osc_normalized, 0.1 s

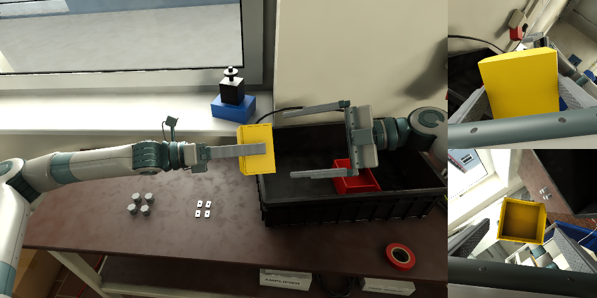R 568 -211 263, 5 97 -22, -66 -14 -74, 128. L 569 -128 247, 20 -98 -4, -72 -17 68, 110. Camera 108 -147 684, 71 15 -68, 12 -99 -9

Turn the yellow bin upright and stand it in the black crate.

[0.000, 0.000, 0.000, 0.000, 0.000, 0.000, -0.99, 0.000, 0.000, 0.000, 0.000, 0.000, 0.000, -0.59]
